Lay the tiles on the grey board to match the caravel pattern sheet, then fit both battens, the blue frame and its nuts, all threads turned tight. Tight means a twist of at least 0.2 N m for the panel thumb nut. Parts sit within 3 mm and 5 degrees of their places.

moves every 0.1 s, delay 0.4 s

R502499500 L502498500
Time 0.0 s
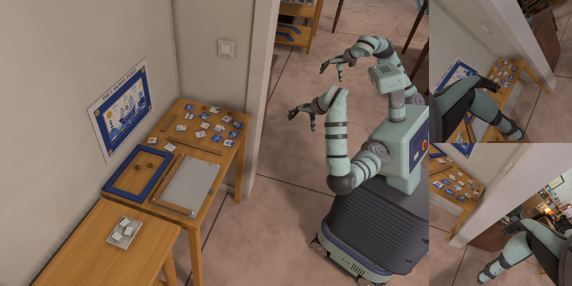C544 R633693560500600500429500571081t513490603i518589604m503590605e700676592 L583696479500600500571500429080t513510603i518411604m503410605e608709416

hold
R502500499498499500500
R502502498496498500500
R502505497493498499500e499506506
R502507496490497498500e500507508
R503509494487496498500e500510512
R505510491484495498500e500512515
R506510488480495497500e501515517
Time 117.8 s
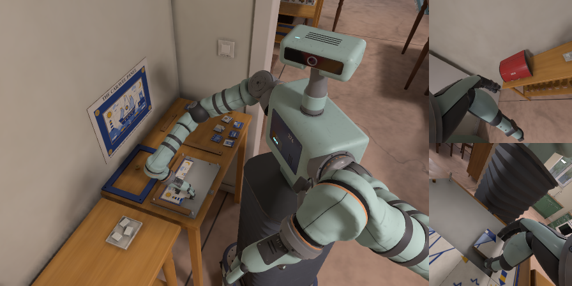C544 R467767447505599513593500463050t513508605i518571605m503570605e483699501 L514629303500600500595500531080t513510603i518411604m503410605e598626306

R506494509505500513500m500500501
R503494511505500512500t500499500m500499501
R496496510503500507500m500497500
R490499507
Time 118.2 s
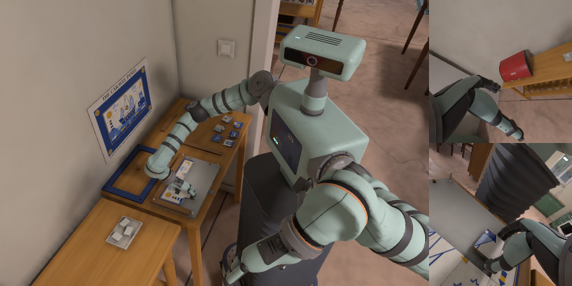C544 R467766447501599515593504463056t513506605i518573605m503575605e483699503 L514629303500600500595500531080t513510603i518411604m503410605e598626306

R488499505
R490499504
hold
hold
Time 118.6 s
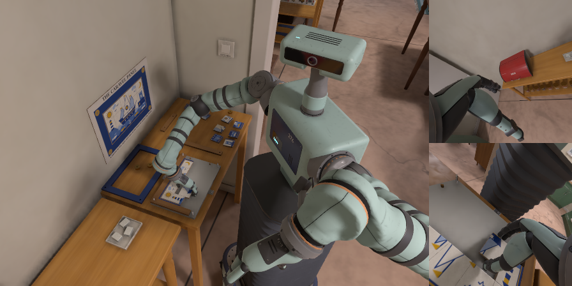C544 R467764451486597521591521464056t513505605i518573605m503575606e483697509 L515629303500600500595500531080t513510603i518411604m503410605e598626306

R500499502
Rm500498500
R500499501t500498500i500501500m500501500
R502499500i500502500
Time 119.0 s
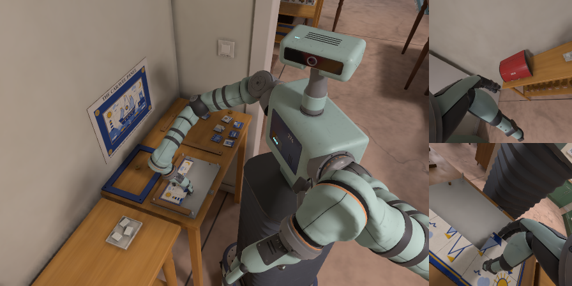C544 R463765453486597521591521464057t513505605i518574605m503574605e483696508 L514629303500600500595500531080t513510603i518411604m503410605e598626306

R504498500499500500500
R503491501494499496500
R501484502489499493500
R501482505488499492500
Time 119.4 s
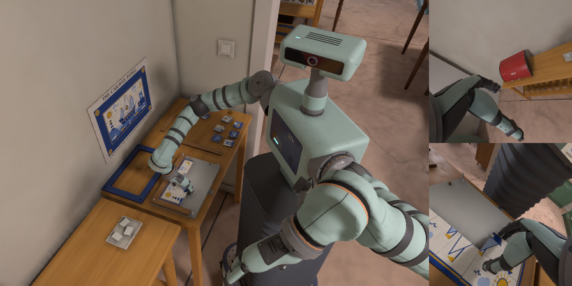C544 R463765453486597521591521464058t513504605i518575605m503575605e483696508 L514629303500600500595500531080t513510603i518411604m503410605e598626306

R503485511490500492500
R509489524493501494500
R515492538495502496500
R520496549497502498500
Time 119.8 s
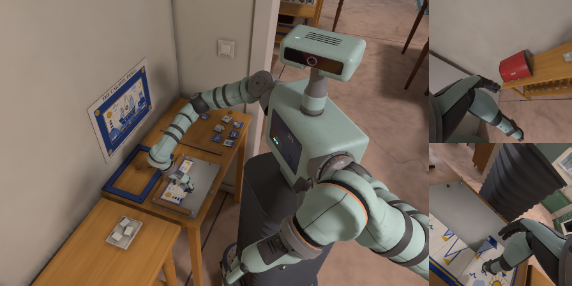C544 R464760453492599510592511463060t513503605i518576605m503575605e483695511 L514629303500600500595500531080t513510603i518411604m503410605e598626306

R523499555499502499500
R524499556500503499500
R524499556500503499500
R524499556500503499500
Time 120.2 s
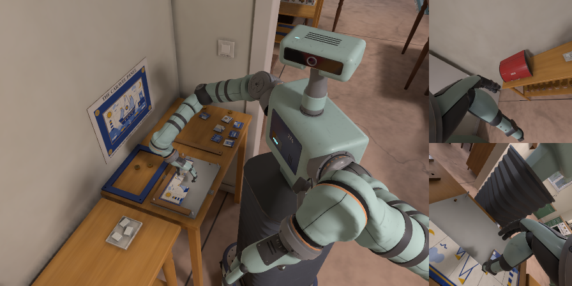C544 R469756465500600500592501461060t513503605i518576605m503575605e488693522 L514629303500600500595500531080t513510603i518411604m503410605e598626306

R524499556501503500500
R523499556501503500500
R523499556500503499500
R524499556500503499500
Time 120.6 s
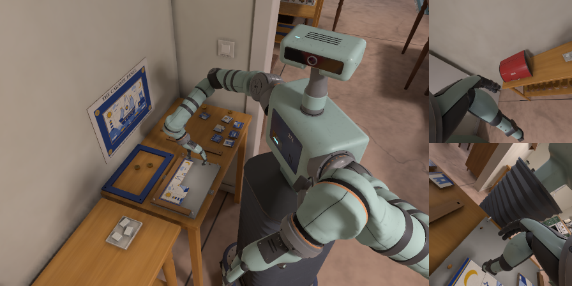C544 R479756489500600499590500457060t513503605i518576605m503575605e501685542 L514629304500600500595500531080t513510603i518411604m503410605e598626306

R524499555501502500500
R524499555501502500500
R524498556500503500500
R523498556500503500500
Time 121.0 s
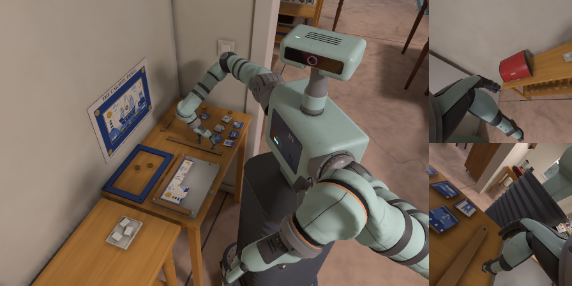C544 R490756514500600499588500453060t513503605i518576605m503575605e515672554 L514629304500600500595500531080t513510603i518411604m503410605e598626306

R523498555501503499500
R524499555501502499500
R523499555501502500500
R523500554501503500500
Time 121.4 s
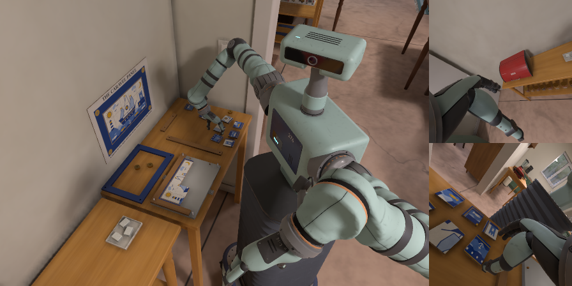C544 R500756538500600499586500449060t513503605i518576605m503575605e523659558 L514629304500600500595500531080t513510603i518411604m503410605e598626306

R522501551
R516503537500502500500
R510506521e512515503
R505508509e510516503
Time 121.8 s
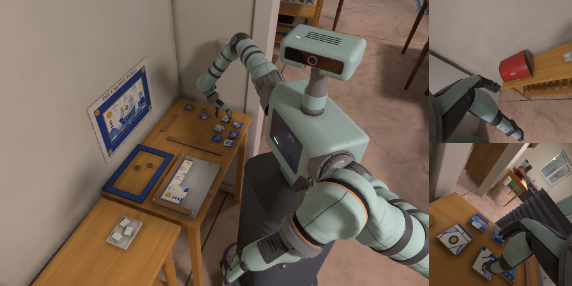C544 R510756562500600500584500445060t513503605i518576605m503575605e527653559 L514629304500600500595500531080t513510603i518411604m503410605e598626306

R501509502e508516502
R500506500
R500502499501500500500
R500499499
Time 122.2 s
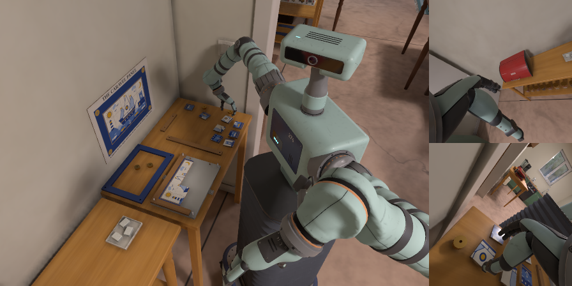C544 R517759577500600499582499443060t513503605i518576605m503575605e531658560 L515629304500600500595500531080t513510603i518411604m503410605e598626306

hold
hold
hold
R500498499
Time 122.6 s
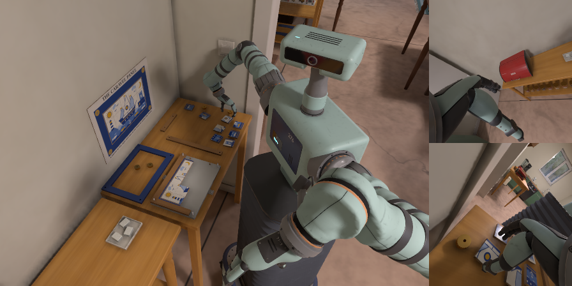C544 R517761577500600500582500443060t513503605i518576605m503575605e534663561 L514629304500600500595500531080t513510603i518411604m503410605e598626306

R500498498
hold
R500499499
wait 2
R500505499
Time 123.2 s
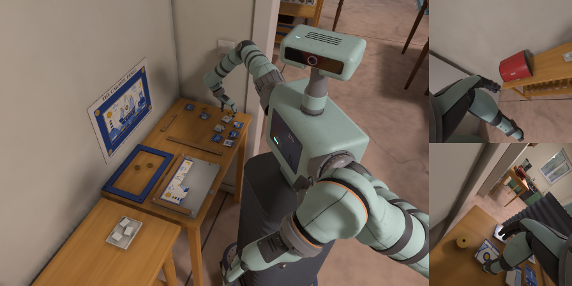C544 R517761577500600500582500443060t513503605i518576605m503575605e534662561 L514629304500600500595500531080t513510603i518411604m503410605e598626306

R501513498e508518500
R501515498e510523500
R501515499e509520498
R500512500e504517498
R500507500
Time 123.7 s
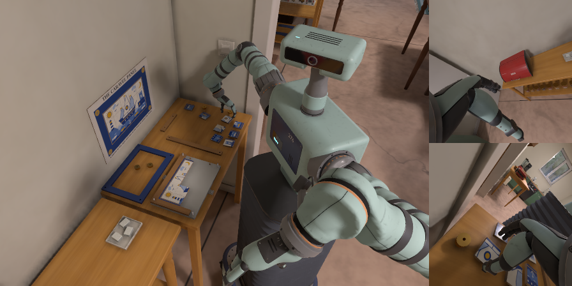C544 R516763576500600500582500443060t513503605i518576605m503575605e534664561 L514629304500600500595500531080t513510603i518411604m503410605e598626306

R500503499
hold
hold
R501499500
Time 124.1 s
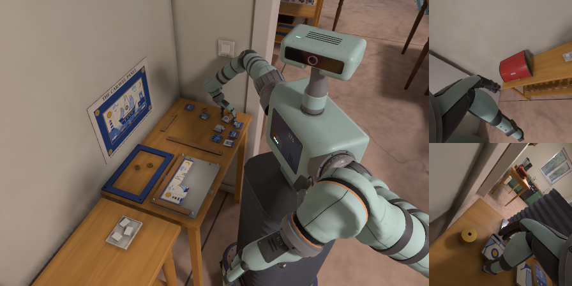C544 R517769576500600500582499443060t513503605i518576605m503575605e537673560 L515629304500600500595500531080t513510603i518411604m503410605e598626306

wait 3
R500499501m501501500
hold
R501499500
hold
hold
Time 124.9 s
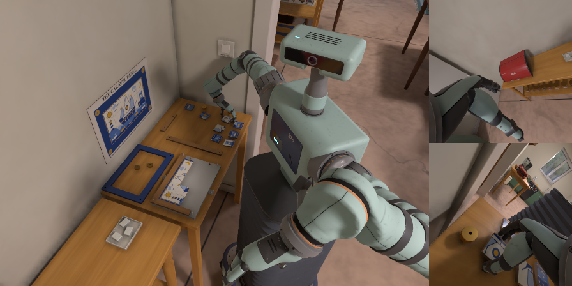C544 R517770576500600500582500443060t513503605i518576605m503575605e537674560 L514629304500600500595500531080t513510603i518411604m503410605e598626306

Rt500504500i500495500m500495501
Rm500495500
Ri500495500
Rt500503500i500495500m499495500
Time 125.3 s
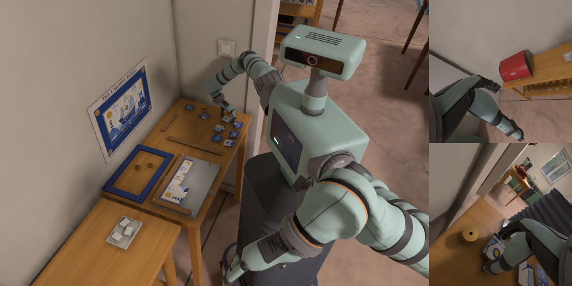C544 R517770576500600500582500443060t513503605i518576605m504576605e537674560 L514629304500600500595500531080t513510603i518411604m503410605e598626306

Rt500503500i500495500m499495500
Rt500503500i500495500m500495500
Rt500504500i501500500m500495500
Rt500499500m501500500
Rt500507500i500495500m500498500
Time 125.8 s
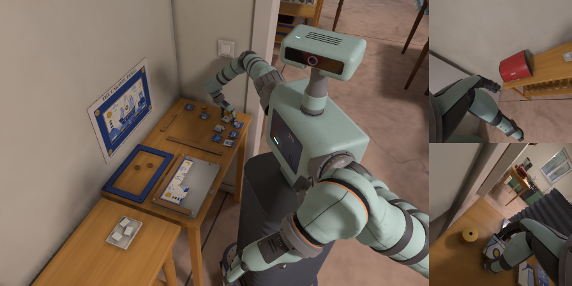C544 R517770576500600500582500443051t513506605i518570605m504571605e537674560 L515629304500600500595500531080t513510603i518411604m503410605e598626306

Rt500516498i499489498m500496499
Rt501522497i499486498m500493499
hold
R500492500t501522496i500486497m500491498
R500480500e505482503
R499472497500500501500e506476505
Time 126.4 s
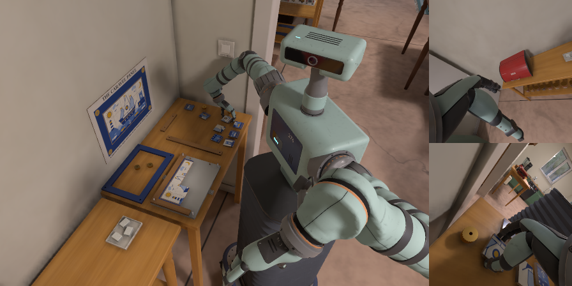C544 R517770576500600500582500443046t513508605i518566605m503567605e537674560 L514629304500600500595500531080t513510603i518411604m503410605e598626306

R498471493e505471503
R495477482e502478502 Le501498501
R490485469500498499500e499486500
R484493457499497499500e493493499
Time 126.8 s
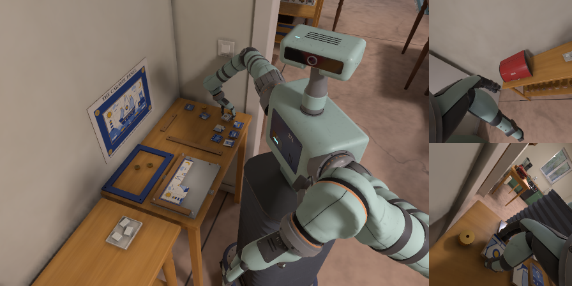C544 R516766576500600500582500443045t513509605i518566605m503567605e538671561 L514629304500600500595500531080t513510603i518411604m503410605e598626306

R480496449499497500500e488496498
R479498445499497500500
R480499444499497500500
R479498443499497500500
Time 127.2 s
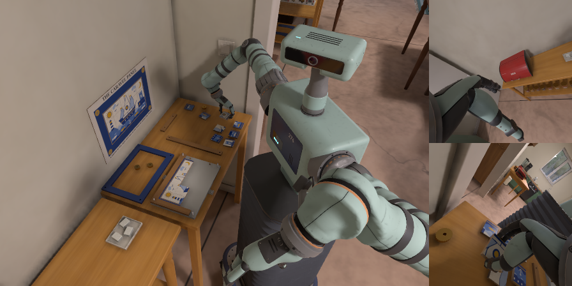C544 R513757566500600501583501445045t512509604i518566605m503566605e539661562 L515629304500600500595500531080t513510603i518411604m503410605e598625306

R479498443499497500500
R479499444499497500500
R479499444499498501500
R480499444500497501500
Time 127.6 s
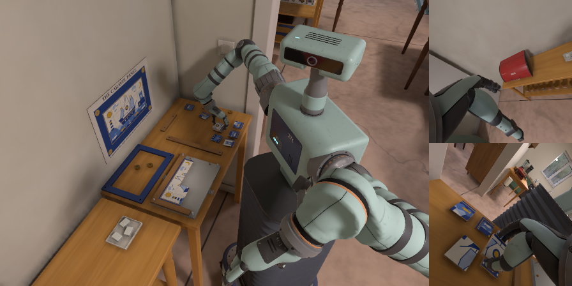C544 R504757542500600501586500449045t512509604i518566605m503566605e533661561 L514629304500600500595500531080t513510603i518411604m503410605e598625307

R480498444500497500500t503522497i499486498
R479498444499497500500
R480499444499497500500
R480498444499497501500
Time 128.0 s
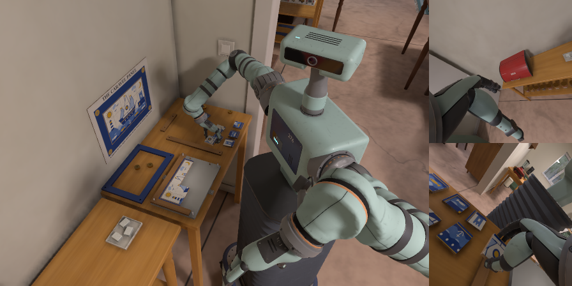C544 R494757518500600501588500453045t512509604i518566605m503566605e525672558 L514629304500600500595500531080t513510603i518411604m503410605e598625307

R480498445499497501500
R481499446499497500500
R481499447500497500500t500522497
R484500456500498501500
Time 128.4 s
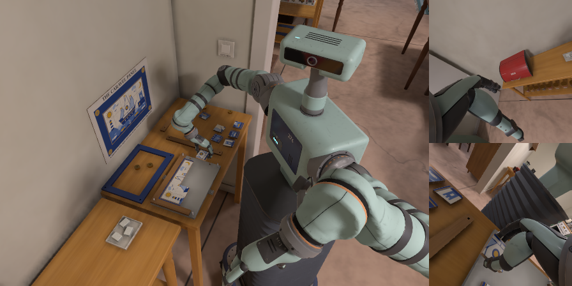C544 R485757493500600501591500458045t514509605i518566605m503566605e512686548 L514629304500600500595500531080t513510603i518411604m503410605e598625307

R490502471499499501500
R496504486
R500506496
R501505501
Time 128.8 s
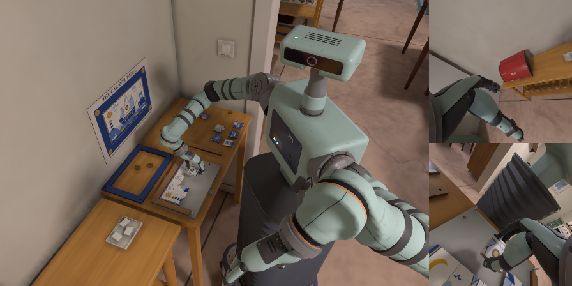C544 R476757469501600501593500462045t514509605i518566605m503566605e497695532 L514629303500600500595500531080t513510603i518411604m503410605e598625307

hold
hold
hold
R501505500500499501500
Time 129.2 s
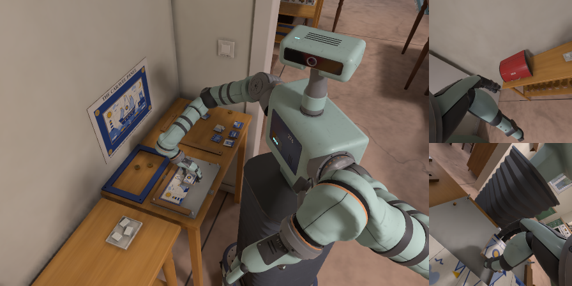C544 R474760463500600500593500463045t513509605i518566605m503566605e494699525 L514629303500600500595500531080t513510603i518411604m503410605e598626306

R502511500500498501500
R502513500500498500500
R502511501
R501508501
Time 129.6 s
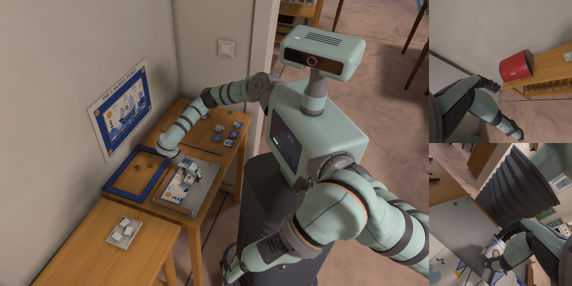C544 R473760464500600500593500463045t513509605i518566605m503566605e494699525 L514629303500600500595500531080t513510603i518411604m503410605e598625307

R500505499
R500502498
R500500498
R500500498
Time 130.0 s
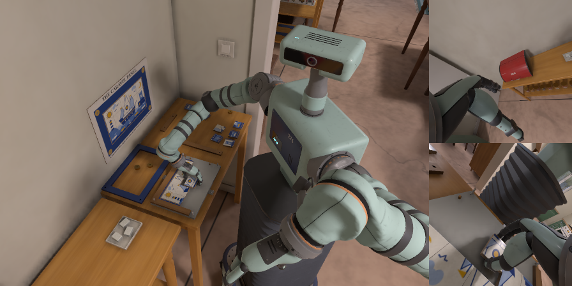C544 R474766464500600500594500465045t513509605i518566605m503566605e495702523 L514629303500600500595500531080t513510603i518411604m503410605e598625306

Rt500522496m500493499
R500500500
hold
Rt500517498i500490499m500494499
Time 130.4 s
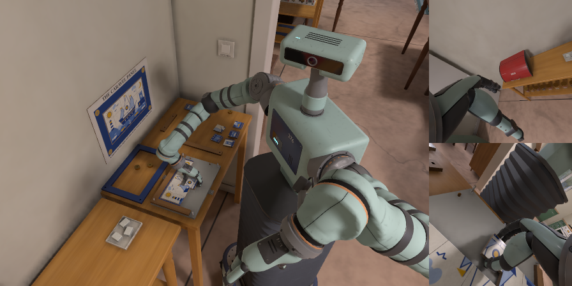C544 R474767463500600500594500465045t513509605i518565605m503566605e495703521 L514629303500600500595500531080t513510603i518411604m503410605e598625306

Rt500506500i500496500m500498500
Rt500499500i500501500m500501500
Rt500499500
Rt500499500i500502500m500502500
Rt500499500i500503500m500503500
Rt499497500i500507500m500507500
Ri499508500m500507500
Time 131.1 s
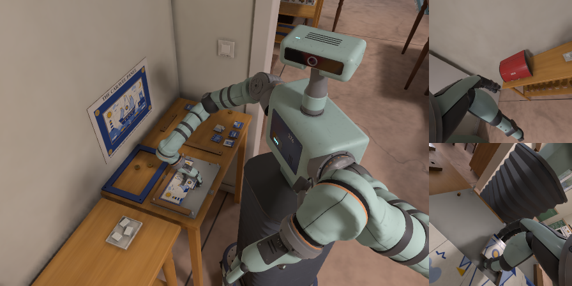C544 R474767463500600500594500465047t514507605i518566605m503566605e494703521 L514629303500600500595500531080t513510603i518411604m503410605e598625307

Rt499499500i499508500m500507500
Rt500502500i499506500
R501499501500500501500t500502500i499505500m500503501
R502497500502500506500i500503500
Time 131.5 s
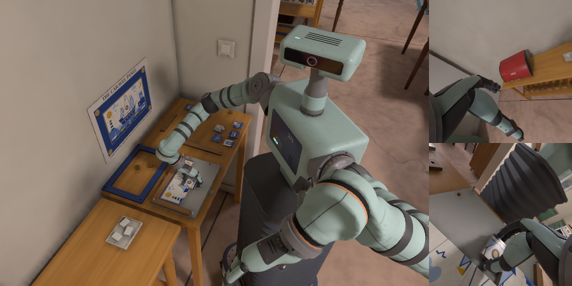C544 R473767463500600500594500465053t513504605i518569605m503571605e494703521 L514629303500600500595500531080t513510603i518411604m503410605e598625307

R502495500504500511500t500505500i500496500m500498500
R502495501505500513500t500513500i500489500m500495500
R500496501504500512500t501520498i500484499m500492499
R494497503503500507500t500496500i501501500m500500501
